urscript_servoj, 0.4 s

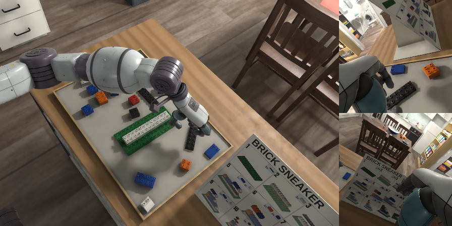R joints 121 67 -38 104 -102 105 -152, 671 -452 365, 0 0 -100, 100 0 0, 119, tips 21 -14 152, 30 130 154, 6 130 155. L joints 109 20 -60 81 70 -74 0, 870 -75 53, -2 0 -100, -60 80 1, 27, tips 24 -25 134, 25 -90 135, 9 -54 92. Torso joints 286. Base. Camera 505 -319 848, 37 36 -85, 82 -56 12
servoj([2.1123, 1.1733, -0.6683, 1.8144, -1.7818, 1.8343, -2.6521]) # right
rq_move(0) # right
set_thumb([0.021, -0.014, 0.152]) # right
set_index([0.030, 0.130, 0.154]) # right
set_middle([0.006, 0.130, 0.155]) # right
servoj([1.9018, 0.3479, -1.0497, 1.4147, 1.2217, -1.2878, 0.0021]) # left
rq_move(197) # left
set_thumb([0.024, -0.025, 0.134]) # left
set_index([0.025, -0.090, 0.135]) # left
set_middle([0.009, -0.054, 0.092]) # left
set_torso([0.286])
set_base([0.000, 0.000, 0.0000])

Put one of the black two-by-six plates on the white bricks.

servoj([1.8971, 0.3079, -1.0658, 1.3509, 1.1434, -1.2486, 0.0657]) # left
rq_move(209) # left
set_thumb([0.024, -0.030, 0.134]) # left
set_index([0.025, -0.083, 0.133]) # left
set_middle([0.009, -0.054, 0.090]) # left
set_base([0.000, 0.000, 0.0001])
